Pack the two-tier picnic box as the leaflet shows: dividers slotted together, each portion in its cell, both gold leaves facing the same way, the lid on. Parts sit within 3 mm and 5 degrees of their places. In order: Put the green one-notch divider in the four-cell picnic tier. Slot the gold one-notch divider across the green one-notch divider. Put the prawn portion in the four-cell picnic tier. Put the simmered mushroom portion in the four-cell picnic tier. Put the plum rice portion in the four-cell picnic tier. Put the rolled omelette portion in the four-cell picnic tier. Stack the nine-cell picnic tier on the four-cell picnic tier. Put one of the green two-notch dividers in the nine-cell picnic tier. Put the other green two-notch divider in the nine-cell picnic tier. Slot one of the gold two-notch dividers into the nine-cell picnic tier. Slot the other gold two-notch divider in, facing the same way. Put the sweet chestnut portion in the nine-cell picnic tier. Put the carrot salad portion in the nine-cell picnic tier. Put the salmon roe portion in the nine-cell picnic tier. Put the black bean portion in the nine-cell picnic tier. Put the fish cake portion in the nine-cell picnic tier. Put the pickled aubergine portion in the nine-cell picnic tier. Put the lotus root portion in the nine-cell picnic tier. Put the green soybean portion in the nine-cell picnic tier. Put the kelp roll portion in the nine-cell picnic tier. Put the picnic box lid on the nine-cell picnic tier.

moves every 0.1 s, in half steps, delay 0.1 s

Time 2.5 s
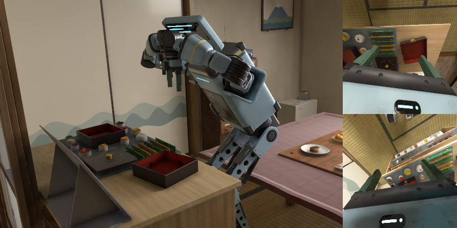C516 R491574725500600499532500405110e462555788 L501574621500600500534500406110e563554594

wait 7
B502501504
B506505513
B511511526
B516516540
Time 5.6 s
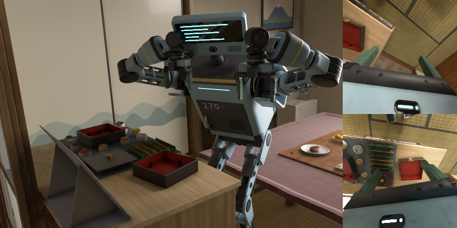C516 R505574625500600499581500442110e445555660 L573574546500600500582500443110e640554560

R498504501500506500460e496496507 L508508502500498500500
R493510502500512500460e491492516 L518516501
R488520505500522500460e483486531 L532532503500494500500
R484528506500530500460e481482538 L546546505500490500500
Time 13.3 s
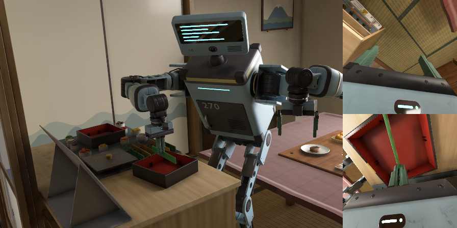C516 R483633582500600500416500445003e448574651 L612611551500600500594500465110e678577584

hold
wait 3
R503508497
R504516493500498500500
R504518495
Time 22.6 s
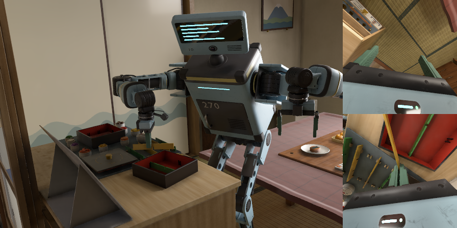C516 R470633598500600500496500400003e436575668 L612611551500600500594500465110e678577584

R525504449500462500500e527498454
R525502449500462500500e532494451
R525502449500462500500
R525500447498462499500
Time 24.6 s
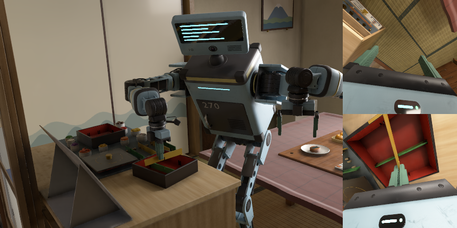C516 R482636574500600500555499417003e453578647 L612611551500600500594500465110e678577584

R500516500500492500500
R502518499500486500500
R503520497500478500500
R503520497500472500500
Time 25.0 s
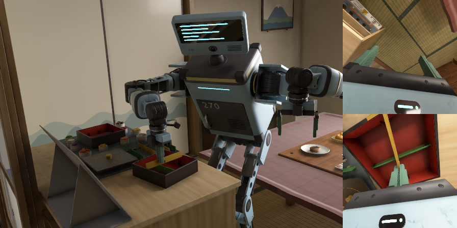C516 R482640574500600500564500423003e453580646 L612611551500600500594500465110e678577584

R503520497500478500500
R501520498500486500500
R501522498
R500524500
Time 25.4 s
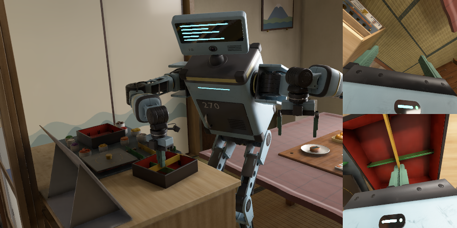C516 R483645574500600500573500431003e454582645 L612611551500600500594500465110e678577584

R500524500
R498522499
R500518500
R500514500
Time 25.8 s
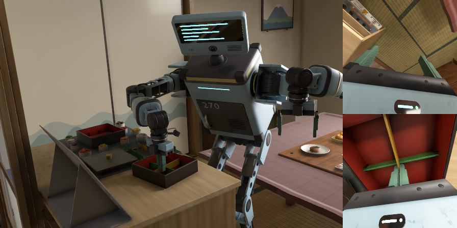C516 R483649574500600500572500431003e455585645 L612611551500600500594500465110e678577584

hold
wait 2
R500500500500500500500
hold
hold
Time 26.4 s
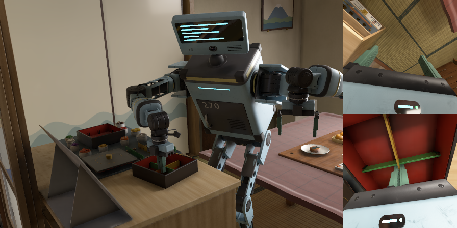C516 R483650574499600499572500431003e454585646 L612611551500600500594500465110e678577584

hold
R500500500500500500514
R500500500500500500511
hold
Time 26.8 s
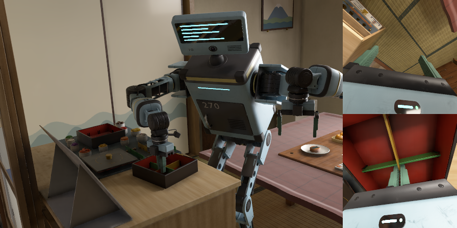C516 R483650574499600499572500431014e454585646 L612611551500600500594500465110e678577584

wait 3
R500490500502500499500
R500474500
R500446500
R495426503500500500540
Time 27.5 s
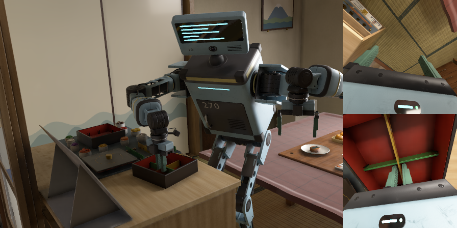C516 R483646574500600500572500431014e454582645 L612611551500600500594500465110e678577584

R477422514500508500540
R455434527500516500540
R431460541500526500537
R415486553500532500500
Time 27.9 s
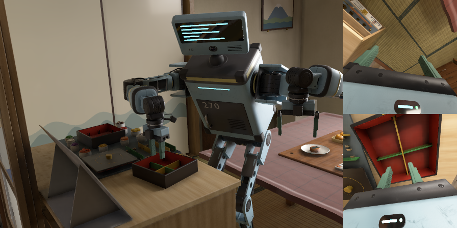C516 R476631578500600499566500425058e447575652 L612611551500600500594500465110e678577584

R409500558502534501500
R407502557502534501500
R410502556500534500500
R409500558500534500500e462494570
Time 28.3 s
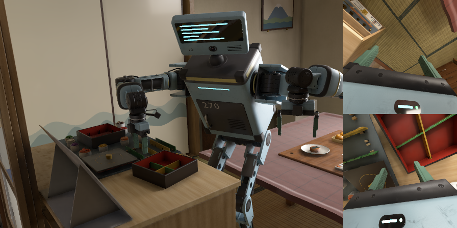C516 R456630590500600500545500411074e436576667 L612611551500600500594500465110e678577584

R409500558502534501500
R410500556502534501500
R408502555500534500500
R408498555500534500500
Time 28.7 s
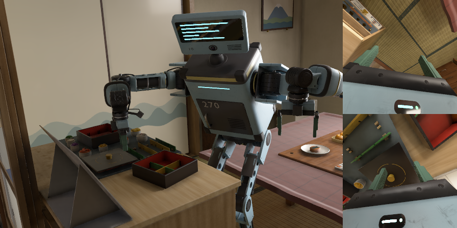C516 R439630601500600500524500403074e432575678 L612611551500600500594500465110e678576584

R407500557500534500500
R410500556500534500500
R412500557502532501500
R410500556502532501500
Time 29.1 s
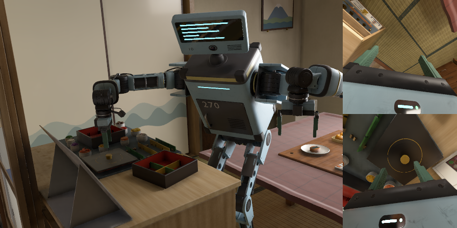C516 R416630615501600500495500400074e427576693 L612611551500600500594500465110e678576584

R410500556499534502500
R412500555499534502500e494494528
R420500548500530500500
R435498540500524500500
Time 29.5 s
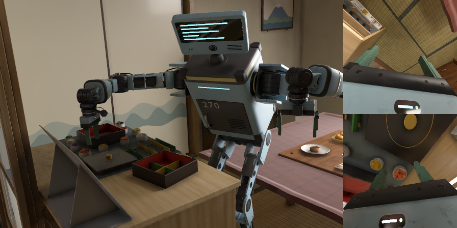C516 R399630626500600500473500404074e427576698 L612611551500600500594500465110e678576584

R455498529499516502500
R472500517501510502500
R488500507
hold
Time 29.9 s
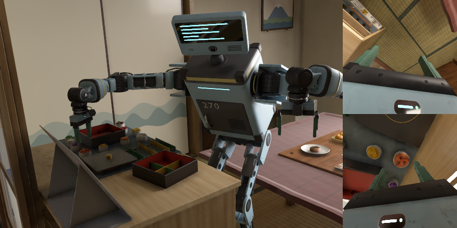C516 R388630633500600500460500408074e426576700 L612611551500600500594500465110e678577584

R500500500500500500500
hold
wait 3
R501512498
R499526496
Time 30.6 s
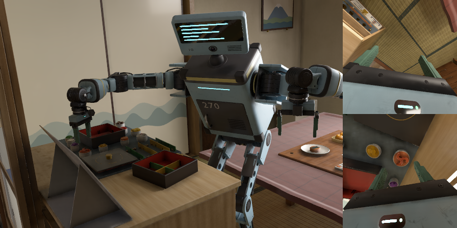C516 R388630633500600500460500408074e426576700 L612611551500600500594500465110e678577584

R500542494
R500554492
R500558494
R499550498
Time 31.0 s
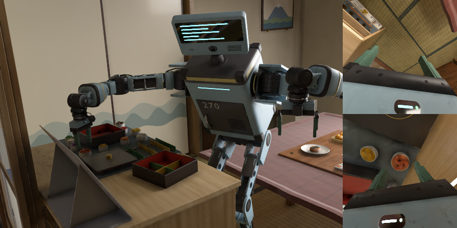C516 R388640631500600500460500408074e427580698 L612611551500600500594500465110e678577584

R500536500
R502522501
R500510500
hold
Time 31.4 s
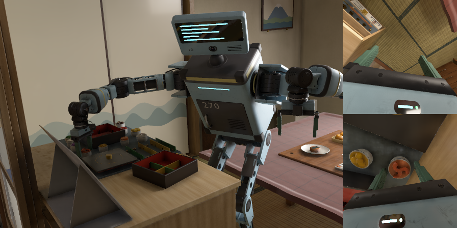C516 R388647631500600500460500408074e427583697 L612611551500600500594500465110e678577584

hold
R500500500500500500479
hold
hold
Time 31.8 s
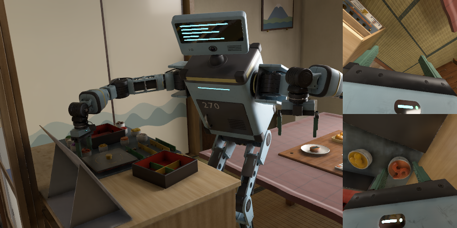C516 R388647631500600500460500408058e427583697 L612611551500600500594500465110e678577584

hold
hold
R500500500500500500495
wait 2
R500486500
R500470500
R501442498
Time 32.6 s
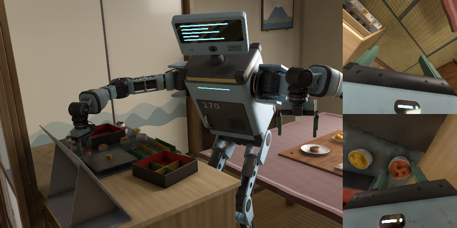C516 R388645631500600500460500408057e427582698 L612611551500600500594500465110e678577584

R507424498
R535426487500496500500
R565444476500492500500e498474506
R586472468500488500500e499482502
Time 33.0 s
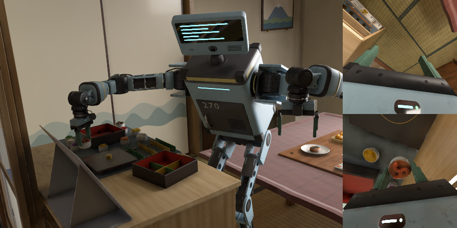C516 R393631629500600500462500408057e426576699 L612611551500600500594500465110e678577584

R597492463501486498500e502490494
R600504461501486498500
R602506462501488498500
R601506464501488498500
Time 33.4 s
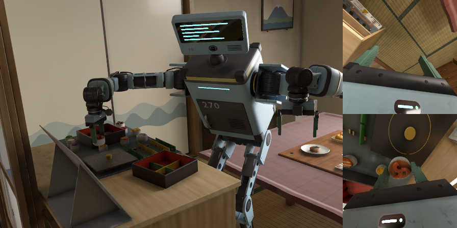C516 R411629622500600500470500405057e427574698 L612611551500600500594500465110e678576584

R602502462500486500500
R600502461500486500500
R600504461500488500500e510494457
R602504462499488498500
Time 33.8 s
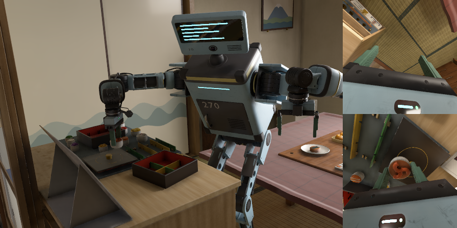C516 R436630613500600500481500402057e428575688 L612611551500600500594500465110e678576584

R600502461499486498500
R600502461500486500500
R600504461500488500500
R602504460500488500500
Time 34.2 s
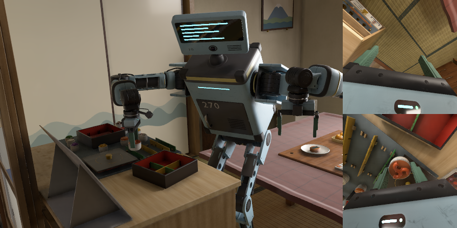C516 R458631604500600500490500400057e433575675 L612611551500600500594500465110e678576584

R600504461500486500500e533498432
R593502465500488500500e537494435
R581502469499490498500e534498445
R556500478499492498500
